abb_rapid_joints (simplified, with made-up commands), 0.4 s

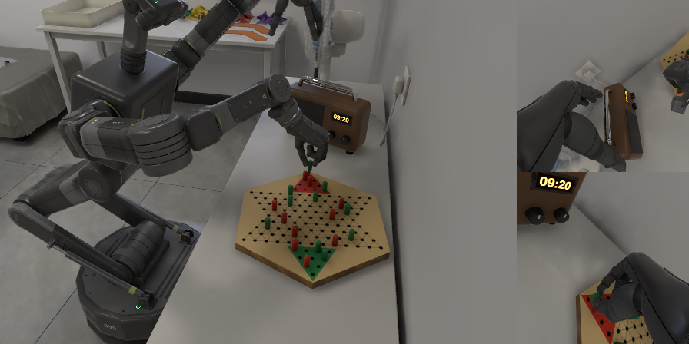R joints 126 27 -97 96 74 -70 62, 611 -42 63, 0 0 -100, 98 21 0, 0, tips 15 36 124, 16 58 125, 7 44 69, -10 40 61, -21 40 55. L joints 154 33 -85 87 98 -100 55, 512 138 330, 0 0 -100, -100 0 0, 96, tips 15 12 123, 21 -106 124, 4 -106 125, -13 -107 122, -28 -104 102. Torso joints 105. Base. Camera 734 -895 625, -24 78 -57, 96 29 0
T_ROB_R: MoveAbsJ [125.9,26.9,-96.9,96.4,74.4,-70.3,62.1], v10, fine, tool0;
T_ROB_R: g_MoveTo 0.0;
T_ROB_R: Set_thumb [15.0,36.0,124.0];
T_ROB_R: Set_index [16.5,58.0,125.2];
T_ROB_R: Set_middle [6.5,43.9,69.4];
T_ROB_R: Set_ring [-9.5,40.3,60.9];
T_ROB_R: Set_little [-20.7,40.0,55.4];
T_ROB_L: MoveAbsJ [153.9,33.1,-85.4,87.0,97.7,-100.2,55.0], v10, fine, tool0;
T_ROB_L: g_MoveTo 96.0;
T_ROB_L: Set_thumb [15.1,12.0,123.1];
T_ROB_L: Set_index [21.1,-105.6,124.2];
T_ROB_L: Set_middle [4.0,-106.2,125.3];
T_ROB_L: Set_ring [-12.5,-106.9,121.5];
T_ROB_L: Set_little [-28.1,-104.4,102.2];
Set_torso [105.0];
Set_base [0.0,0.0,0.0];

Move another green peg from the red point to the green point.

T_ROB_R: MoveAbsJ [129.0,29.2,-95.7,95.0,77.2,-73.9,61.4], v100, fine, tool0;
T_ROB_R: Set_thumb [15.8,46.0,120.9];
T_ROB_R: Set_index [17.2,48.6,121.6];
T_ROB_R: Set_middle [6.5,43.9,65.5];
T_ROB_R: Set_ring [-9.5,40.7,57.6];
T_ROB_R: Set_little [-21.0,40.7,52.5];
T_ROB_L: MoveAbsJ [154.1,33.0,-85.3,86.8,97.7,-100.4,54.9], v10, fine, tool0;
Set_torso [104.1];
Set_base [-0.2,0.0,0.0];
